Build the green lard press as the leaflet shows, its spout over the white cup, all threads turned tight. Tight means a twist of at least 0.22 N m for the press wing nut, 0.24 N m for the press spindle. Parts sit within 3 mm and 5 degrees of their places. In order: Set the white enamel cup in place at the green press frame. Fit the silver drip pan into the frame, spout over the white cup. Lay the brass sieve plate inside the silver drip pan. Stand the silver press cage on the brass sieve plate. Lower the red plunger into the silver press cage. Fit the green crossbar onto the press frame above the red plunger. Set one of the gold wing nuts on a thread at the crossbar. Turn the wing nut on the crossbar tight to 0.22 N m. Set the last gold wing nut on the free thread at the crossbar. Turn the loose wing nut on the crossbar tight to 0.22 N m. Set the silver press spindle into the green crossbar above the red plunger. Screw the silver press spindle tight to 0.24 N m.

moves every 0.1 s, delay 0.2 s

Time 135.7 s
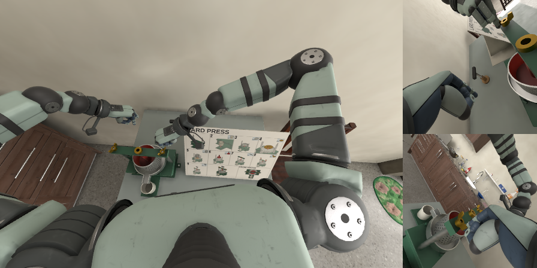C564 R463626298471595492408470474000t517537567i514542605m505537563r492534555e562557319 L426630326501600499410501457000t518463568i514459605m505464563r492466556e378555258 E492564

R504500482
R497501482
R492500484
R488500490i499503501
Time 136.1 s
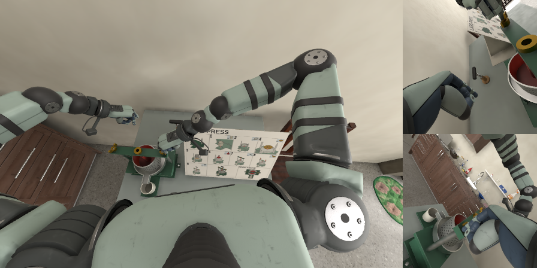C564 R465627292471595492408470474000t517537567i515540604m505537563r492534555e564558319 L425630326501600499410500457000t518463568i514459605m505464563r492466556e378555258 E492564

R485499497
R485500503
R488500508i499505502
R493499512
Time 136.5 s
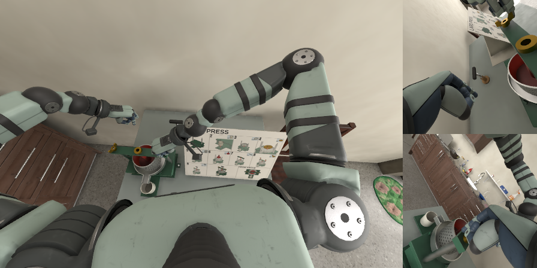C564 R459627289472596492408470474000t517537567i515538604m505537563r492534555e557558320 L425630326501600499410501457000t518463568i514459605m505464563r492466556e378555258 E492564

R498499515i499505501
R504500516
R510500514
R514500510i499504501
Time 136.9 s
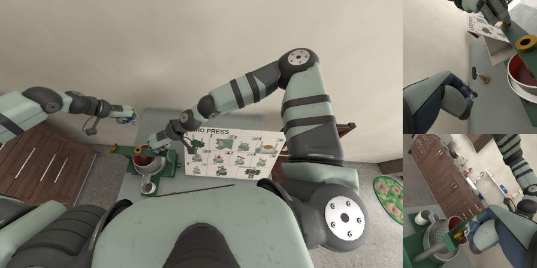C564 R457627294472595491408470474000t517537567i514540605m505537563r492534555e555558320 L426630326501600499410501457000t518463568i514459605m505464563r492466556e378555258 E492564

R518500505i499502501
R519500498
R517500492e513502498
R513501486i501495499e509503499
